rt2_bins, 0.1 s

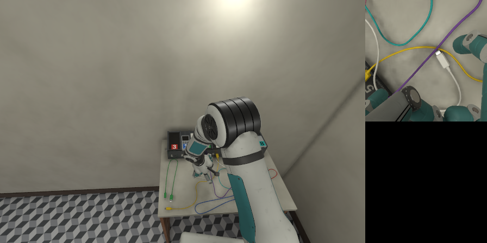R 529 115 78, 21 -36 -91, 7 93 -36, 39, tips 0 28 102, 57 -18 147, 16 22 108, -16 22 109, -56 -18 146. Base. Camera 25 198 922, 72 8 -69, 11 -99 0

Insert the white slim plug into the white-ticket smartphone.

0 129 127 124 134 139 125 192 128 128 128 128 128 128 128 128 128 128 128 128 128 128 128 128 128 128
